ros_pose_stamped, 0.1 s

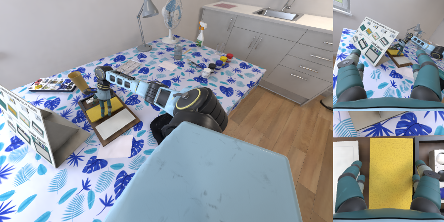R 608 -303 45, 20 44 -88, 91 -42 0, 112, tips 19 -64 131, 19 65 131, -19 66 131, -19 -65 131. L 441 183 237, 58 -81 -7, -76 -57 32, 112, tips 19 66 131, 19 -66 131, -19 -66 131, -19 66 131. Base. Head -67 52. Camera 83 -68 566, 24 -56 -79, -92 -40 0
right_pose: {position: {x: 0.6083, y: -0.3031, z: 0.0455}, orientation: {x: -0.815, y: -0.523, z: -0.209, w: 0.135}}
right_gripper: {position: 0.1117}
right_thumb: {thumb_x: 0.0186, thumb_y: -0.0642, thumb_z: 0.1311}
right_index: {index_x: 0.0186, index_y: 0.0646, index_z: 0.1313}
right_middle: {middle_x: -0.0186, middle_y: 0.0656, middle_z: 0.1309}
right_ring: {ring_x: -0.0186, ring_y: -0.0647, ring_z: 0.1311}
left_pose: {position: {x: 0.4408, y: 0.1829, z: 0.2365}, orientation: {x: 0.696, y: -0.227, z: 0.547, w: 0.407}}
left_gripper: {position: 0.1117}
left_thumb: {thumb_x: 0.0186, thumb_y: 0.0661, thumb_z: 0.1310}
left_index: {index_x: 0.0186, index_y: -0.0662, index_z: 0.1310}
left_middle: {middle_x: -0.0186, middle_y: -0.0662, middle_z: 0.1310}
left_ring: {ring_x: -0.0186, ring_y: 0.0662, ring_z: 0.1310}
base: {forward: 0.0000, left: 0.0000, turn_left: 0.000}
head: {pan: -1.163, tilt: 0.913}

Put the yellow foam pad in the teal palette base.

right_pose: {position: {x: 0.6027, y: -0.3003, z: 0.0428}, orientation: {x: -0.816, y: -0.522, z: -0.208, w: 0.137}}
right_gripper: {position: 0.1112}
right_thumb: {thumb_x: 0.0186, thumb_y: -0.0641, thumb_z: 0.1312}
right_middle: {middle_x: -0.0186, middle_y: 0.0641, middle_z: 0.1314}
right_ring: {ring_x: -0.0186, ring_y: -0.0647, ring_z: 0.1312}
left_pose: {position: {x: 0.4408, y: 0.1829, z: 0.2365}, orientation: {x: 0.695, y: -0.227, z: 0.547, w: 0.406}}
base: {forward: 0.0001, left: 0.0000, turn_left: 0.000}
head: {pan: -1.161, tilt: 0.913}
